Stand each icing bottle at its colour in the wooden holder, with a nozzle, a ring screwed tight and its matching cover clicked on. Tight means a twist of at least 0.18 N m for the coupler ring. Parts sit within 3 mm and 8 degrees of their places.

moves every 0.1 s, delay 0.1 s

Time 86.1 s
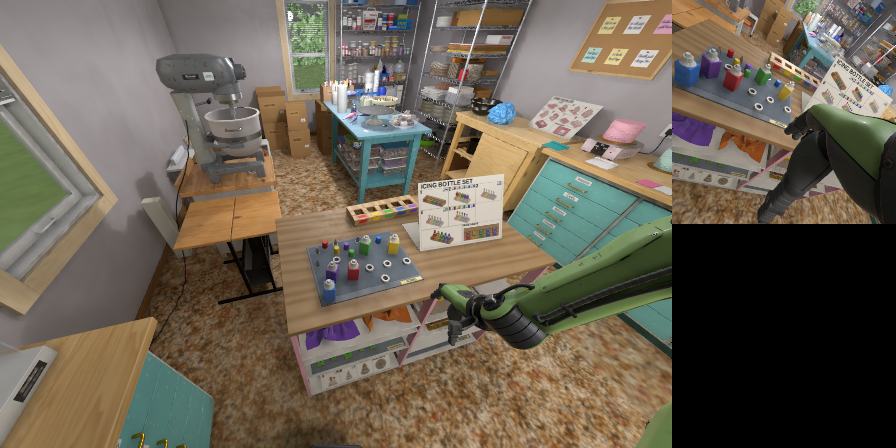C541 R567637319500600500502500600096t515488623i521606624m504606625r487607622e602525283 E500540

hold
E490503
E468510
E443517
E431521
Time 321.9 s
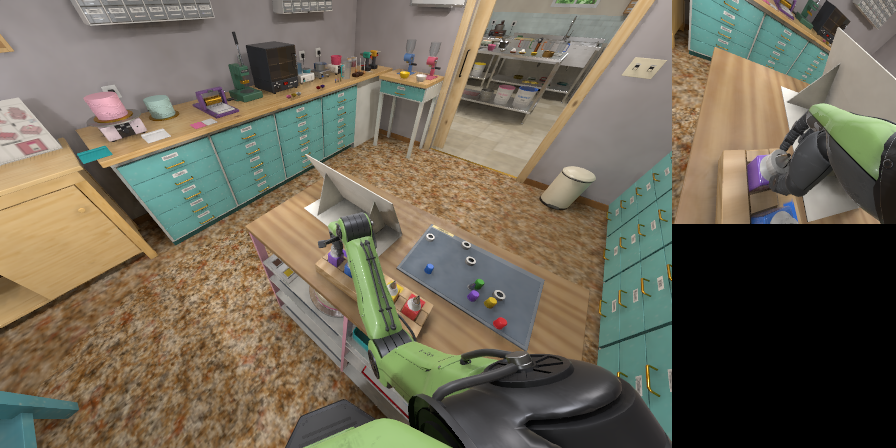C546 R500646366500600500475500597022t512521625i520572626m507544569r489542561e528630281 E483546

Rt493509499i506491499
Rt503512499i498489498
Rt510514498i493487497
Rt511508500
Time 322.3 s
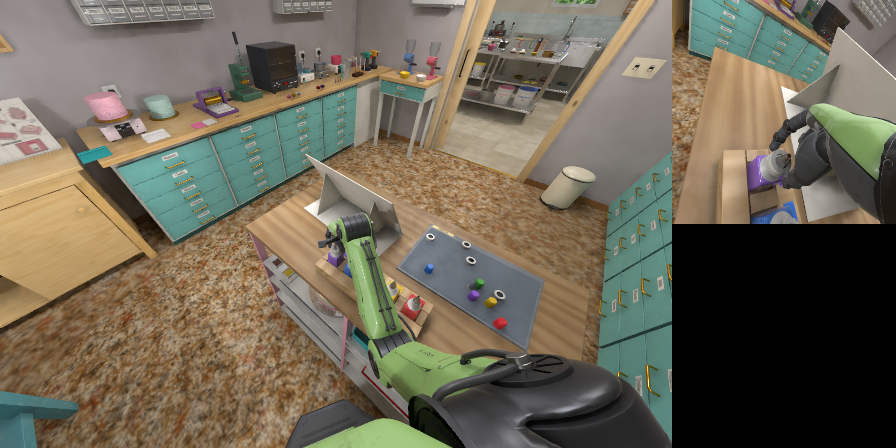C546 R500646366500600500475500597007t499531624i533562625m507544570r489542562e528630281 E483546

Ri494491497
Rt511506499i493491497
Rt512507498i492491496
Rt513508497i492492496
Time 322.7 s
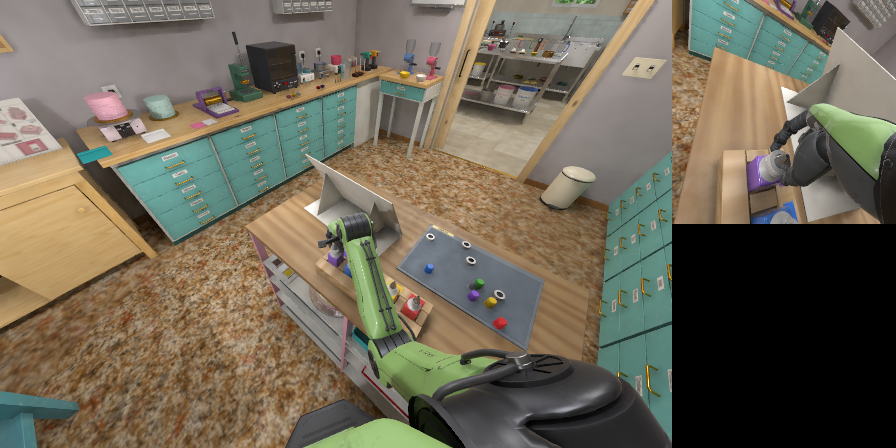C546 R500646366500600500475500597007t502531625i530562625m507544570r489542562e528630281 E483546

Rt513509497i492491496
Rt512511497i492491497
Rt512512497i493490497
Ri495489497
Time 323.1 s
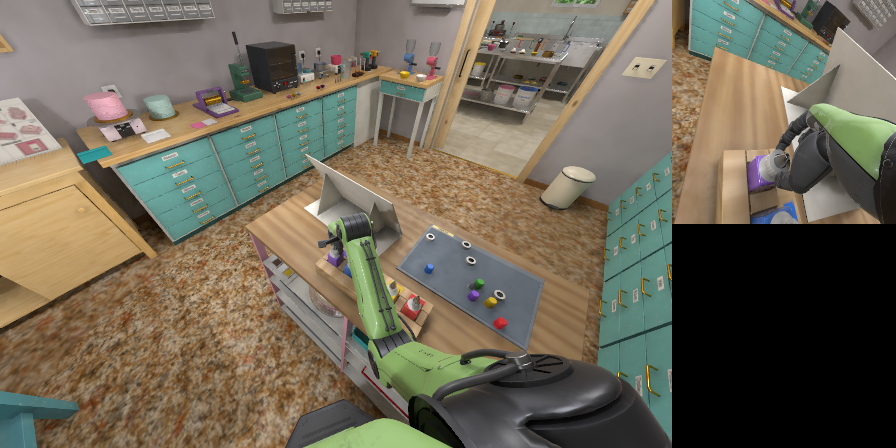C546 R500646366500600500475500597014t510526624i522565625m507544570r489542562e528630280 E483546

Rt505500500i496501500
Rt502497500i498504500
Rt501495500i499505500
R500501500t498496500i502504500
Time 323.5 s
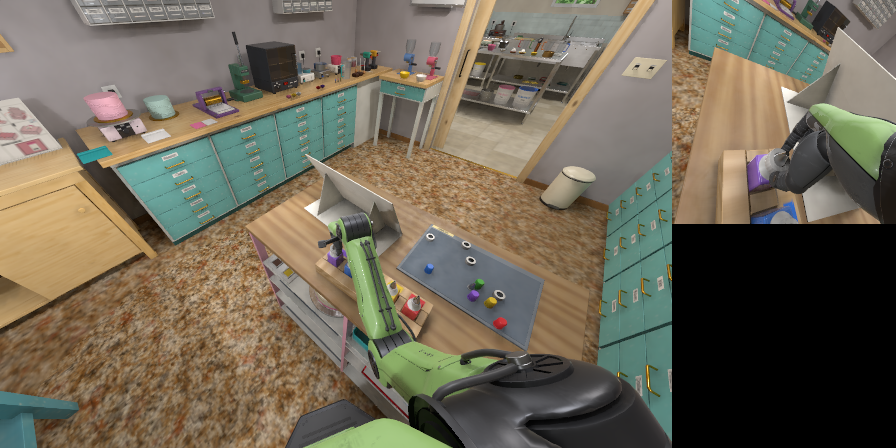C546 R500646366500600500475500597017t516524625i515568625m507544570r489542562e528630281 E483546

Rt491499500i509501500
Rt485504500i515496500
Rt483508499i516493499
Rt490509499i510492499
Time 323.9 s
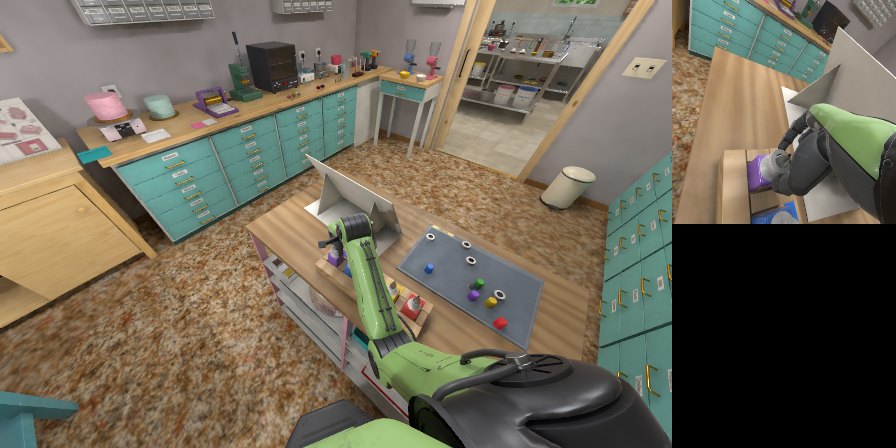C546 R500647366500600500475500597021t508522625i524571626m507544570r489542562e528630280 E483546

Rt499511499i501490499
Rt507512499i494488498
Rt510513499i493487497
Rt511508500i494491498
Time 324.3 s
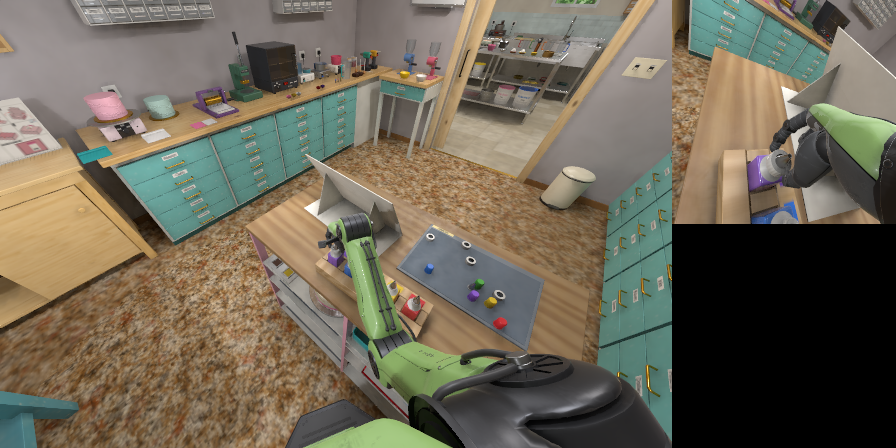C546 R500647366500600500475500597006t500532624i532561625m507544570r489542562e528630280 E483546

Ri494491497
Rt512507499i493492497
R500500500t512508498i492491496
Rt513508497i492491496
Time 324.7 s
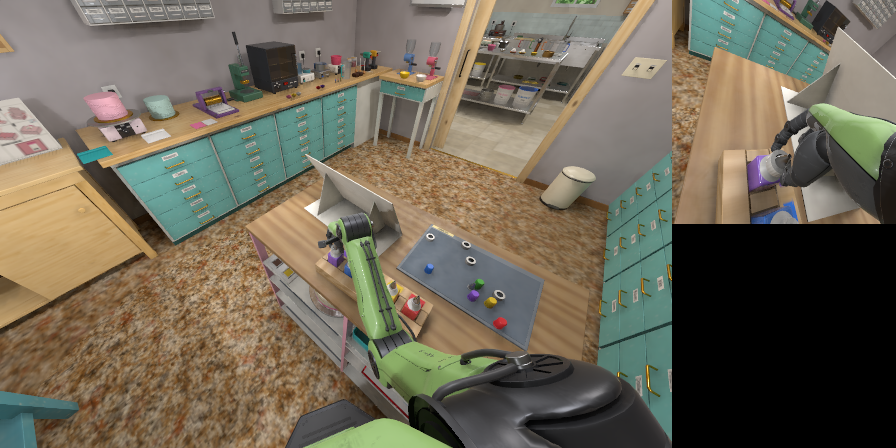C546 R500646366500600500475500597008t502530625i529562626m507544570r489542562e528630281 E483546

Rt513510497i492490496
Rt513511496i493490496
Rt511513496i494489496
Rt509514496
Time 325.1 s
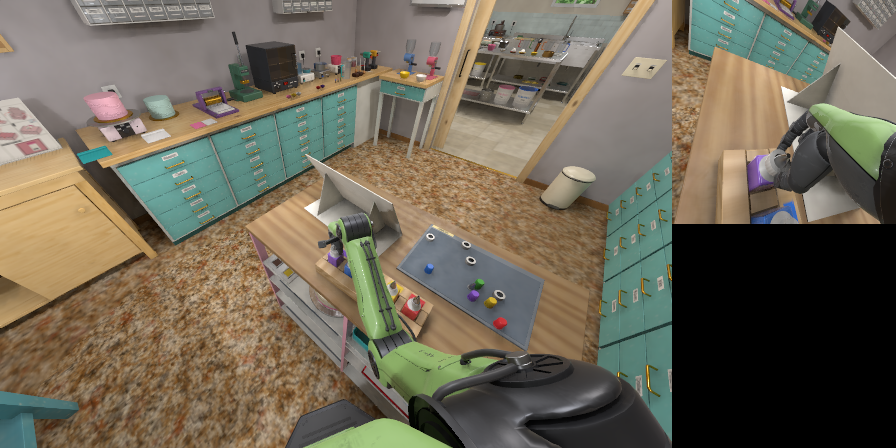C546 R500646366500600500475500597015t511526625i520566625m507544570r489542562e528630280 E483546

Rt503499500i498502500
Rt501496500i499505500
Rt499495500i501505500
Rt493497500i506503500
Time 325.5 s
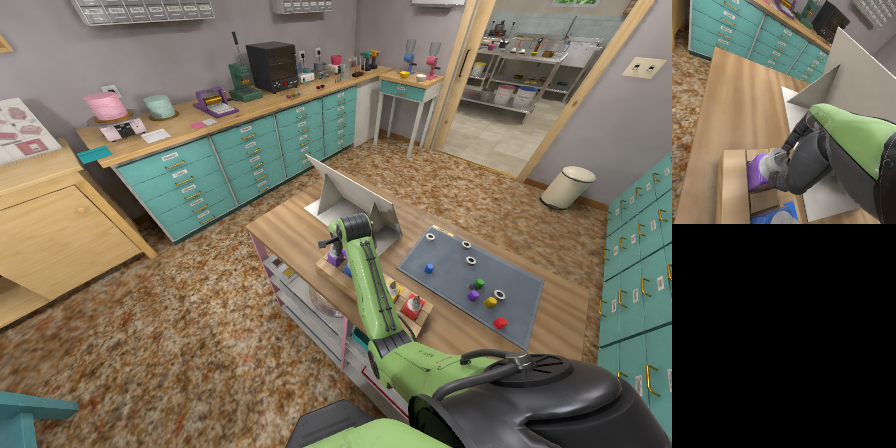C546 R500647366500600500475500597018t517524624i515569625m507544570r489542562e528630280 E483546

Rt487502500i513499500
Rt483506500i517494500
Rt487509500i513492500
Rt495510500i505491500
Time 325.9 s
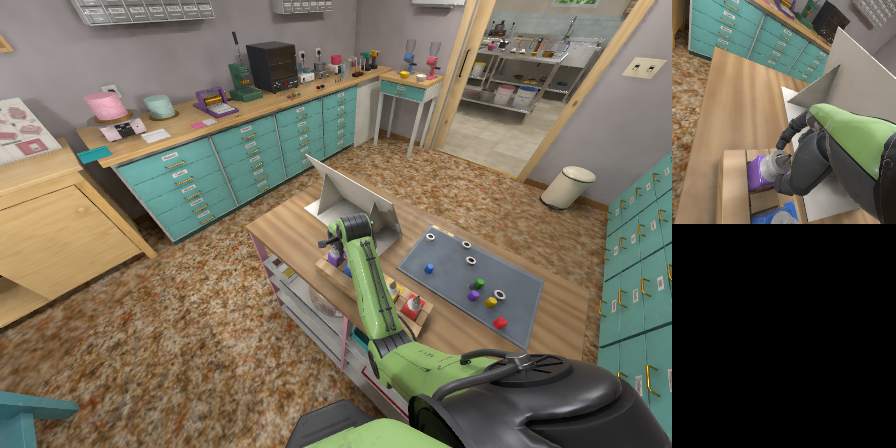C546 R500646366500600500475500597019t505523625i528570625m507544570r489542562e528630280 E483546

Rt504512499i496489498
Rt509513499i492487497
Rt511508499i493490497
R500500500i494491497
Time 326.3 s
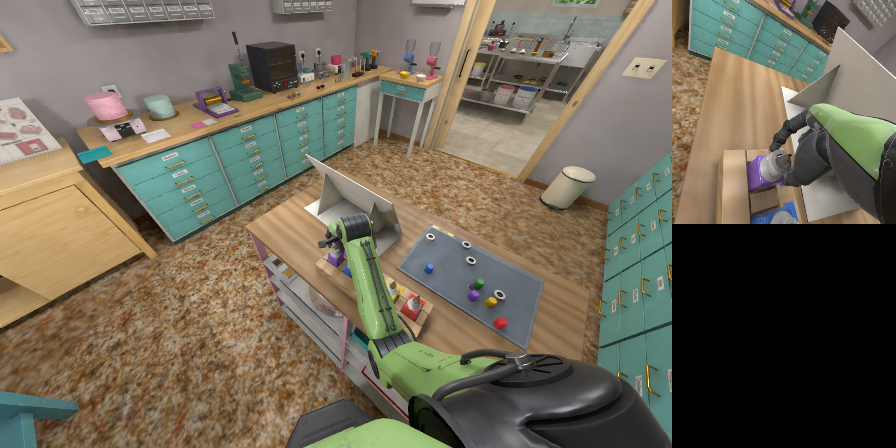C546 R500647366500600500475500597005t500533624i532561625m507544570r489542562e528630280 E483546

Rt511507499i493491497
Rt512508498i493491496
Rt513508497i492492496
Rt513510497i492491496
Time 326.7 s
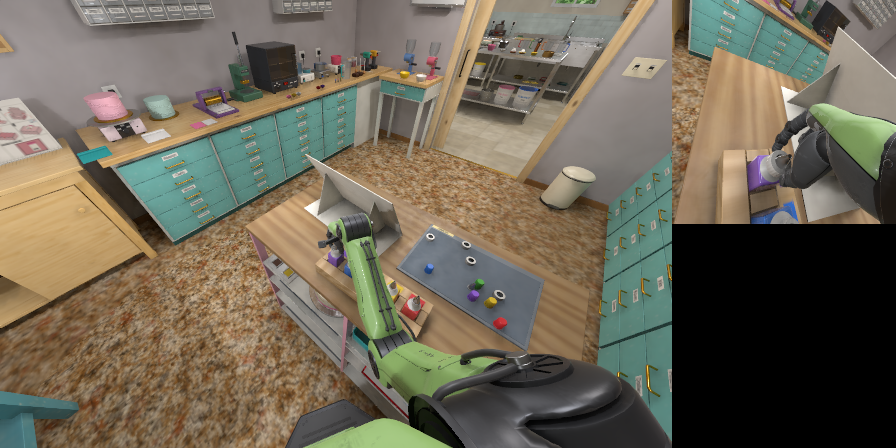C546 R500647366500600500475500597009t503529625i528563625m507544570r489542562e528630280 E483546

Rt513511497i492490497
Rt512513497i494489497
Ri496488497
Rt504500500i497501500
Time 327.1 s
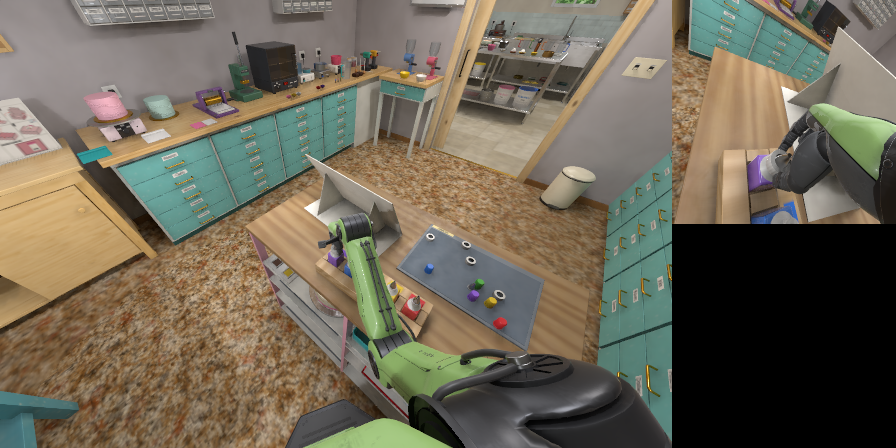C546 R500647366500600500475500597015t513525625i518567625m507544570r489542562e528630280 E483546

Rt502497500i499504500
Rt501495499i500505499
Rt497497499i503503499
Rt490500499i510500500
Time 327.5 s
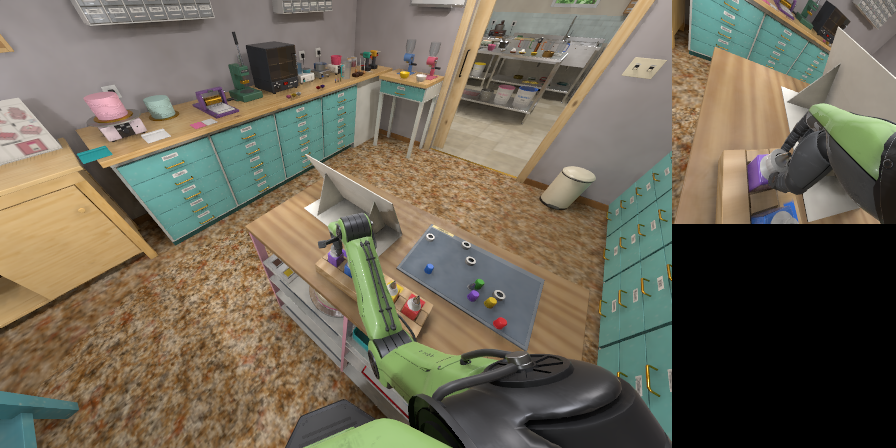C546 R500647366500600500475500597020t517522625i515570625m507544570r489542562e528630280 E483546

Rt483505500i515496501
Rt484508500i516493500
Rt491509500i508492499
Rt501511500i499489499
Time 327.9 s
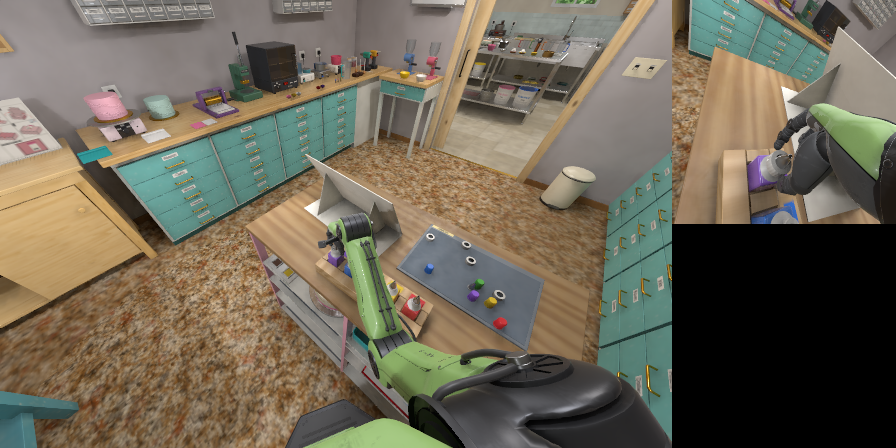C546 R500647366500600500475500597017t501525624i531568626m507544570r489542562e528630280 E483546

Rt508513499i493487497
Rt510512499i493488497
Rt511507499i494491497
Rt511507499i494491497
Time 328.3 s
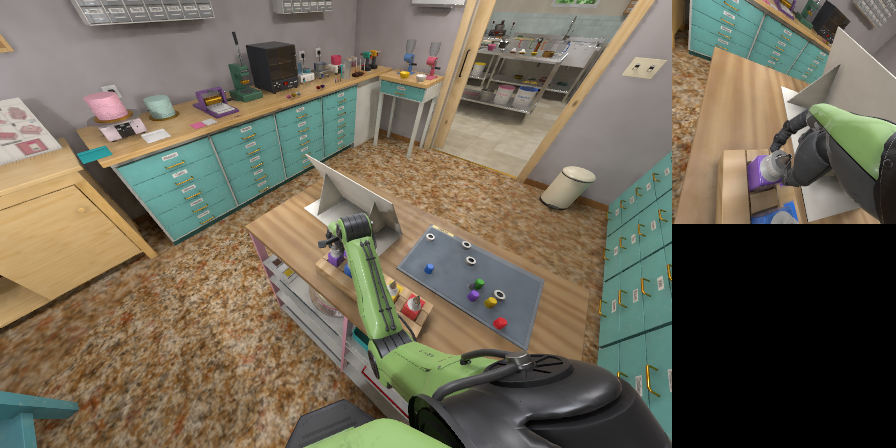C546 R500647366500600500475500597005t500533624i531561625m507544570r489542562e528630280 E483546

Rt512507499i493492497
Rt512508498i492492496
Rt513509497i492492496
Rt513510496i492491496
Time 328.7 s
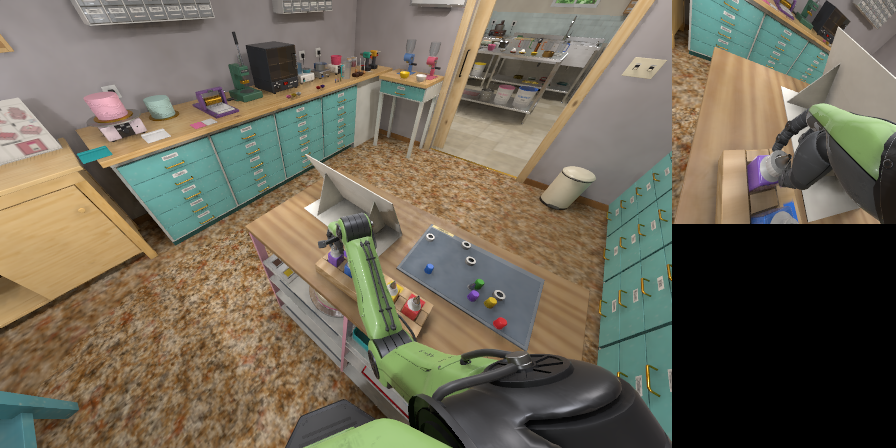C546 R500647366500600500475500597010t504529625i527563625m507544570r489542562e528630280 E483546

R500500500t512512497i493490497
Rt511513497i495489497
Ri497488497
Rt503498500i498503500
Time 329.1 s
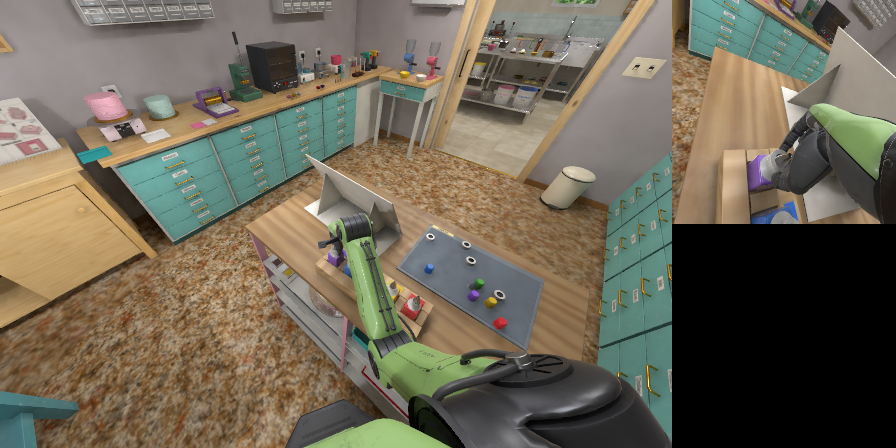C546 R500647366500600500475500597016t514525624i517567625m507544570r489542562e528630280 E483546

Rt501496500i499505500
Rt499496500i502505500
Rt492498500i507502500
Rt486503500i514497500
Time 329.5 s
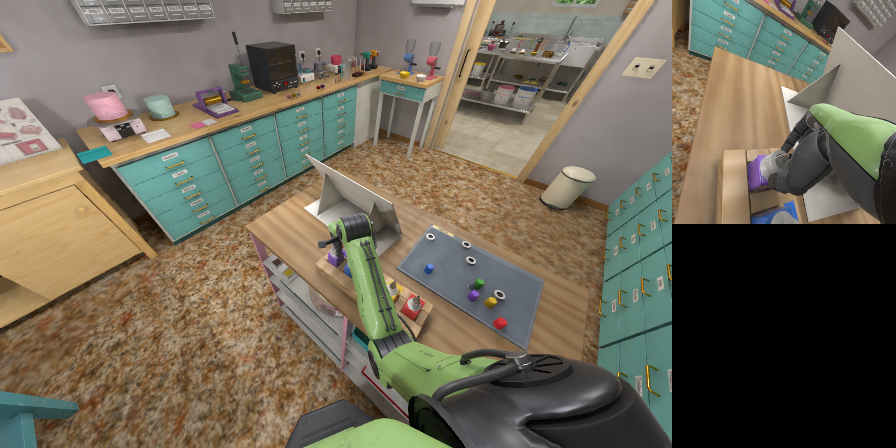C546 R500647366500600500475500597021t516522625i515571625m507544570r489542562e528630280 E483546

Rt483507499i516493500
Rt488509500i512492500
Rt497510499i503491499
Rt506512500i495488498
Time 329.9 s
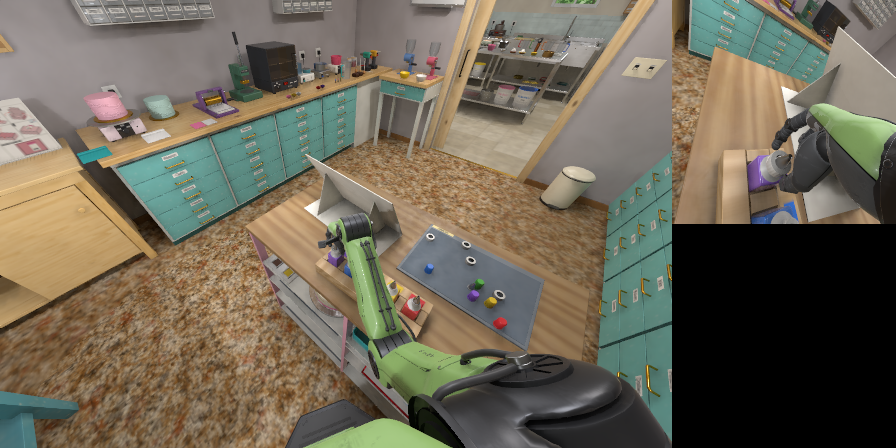C546 R500647366500600500475500597014t499526624i533566625m507544570r489542562e528630280 E483546

Rt510513499i492487497
Rt511508500i494491498
Rt511507499i494492497
Rt511507498i493492496
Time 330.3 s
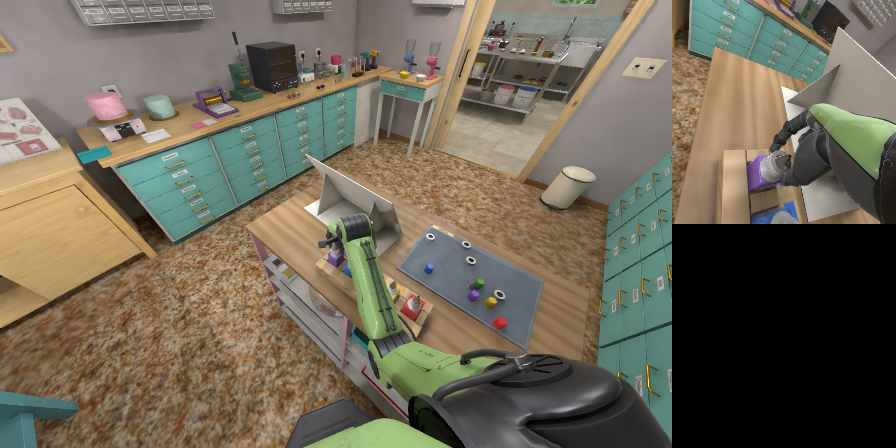C546 R500647366500600500475500597006t501532625i531561625m507544570r489542562e528630280 E483546

R500501500t512508498i493492496
Rt512509497i492491496
Rt513510497i492491497
Rt513511497i492490497
